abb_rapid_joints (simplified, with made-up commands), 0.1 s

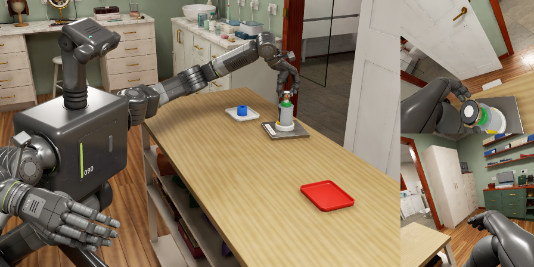R joints 18 53 43 142 -105 83 -111, 390 -303 227, 50 65 -58, 87 -42 28, 96, tips 15 -12 123, 21 106 124, 4 106 125, -13 107 122, -28 104 102. L joints 82 86 -44 76 52 -93 45, 404 719 161, 0 0 -100, -40 -92 0, 56, tips 15 -11 124, 24 -83 126, 6 -82 125, -10 -40 66, -21 -39 59. Torso joints 192. Base. Camera 888 -785 699, -46 79 -41, 87 49 -2
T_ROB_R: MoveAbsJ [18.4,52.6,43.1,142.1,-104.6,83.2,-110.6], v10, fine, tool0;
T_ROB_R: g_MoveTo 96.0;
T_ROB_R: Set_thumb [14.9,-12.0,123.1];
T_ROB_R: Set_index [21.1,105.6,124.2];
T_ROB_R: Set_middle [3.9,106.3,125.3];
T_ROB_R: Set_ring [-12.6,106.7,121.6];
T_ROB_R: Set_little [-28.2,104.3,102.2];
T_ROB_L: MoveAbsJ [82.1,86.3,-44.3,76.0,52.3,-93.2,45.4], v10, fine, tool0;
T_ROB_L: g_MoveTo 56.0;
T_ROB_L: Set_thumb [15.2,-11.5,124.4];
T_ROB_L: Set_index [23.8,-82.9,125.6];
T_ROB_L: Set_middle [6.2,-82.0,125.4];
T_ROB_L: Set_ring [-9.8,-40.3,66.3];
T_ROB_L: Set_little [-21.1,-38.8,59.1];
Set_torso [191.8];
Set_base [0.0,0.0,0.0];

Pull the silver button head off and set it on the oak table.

T_ROB_L: MoveAbsJ [82.0,86.3,-44.4,76.1,52.4,-93.1,45.5], v10, fine, tool0;
T_ROB_L: g_MoveTo 48.6;
T_ROB_L: Set_thumb [15.2,-15.9,124.4];
T_ROB_L: Set_index [23.8,-78.5,125.6];
T_ROB_L: Set_middle [6.2,-77.1,125.4];
T_ROB_L: Set_ring [-9.9,-40.3,66.4];
T_ROB_L: Set_little [-20.9,-38.8,58.9];
Set_base [0.1,-0.2,0.0];
